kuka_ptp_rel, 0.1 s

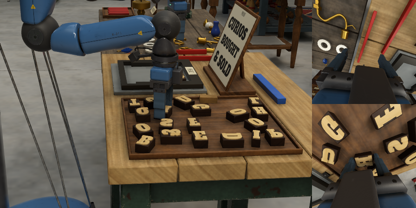R joints 19 -8 110 0 -102 11, 369 -317 27, 0 0 -100, -50 -87 0, 59. L joints 7 23 81 0 -104 -7, 570 274 82, 0 0 -100, 0 -100 0, 94. Torso joints 739. Base. Camera 39 -1546 536, 23 90 -36, 97 -24 2

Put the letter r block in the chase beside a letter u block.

R: GRIP(41.9)
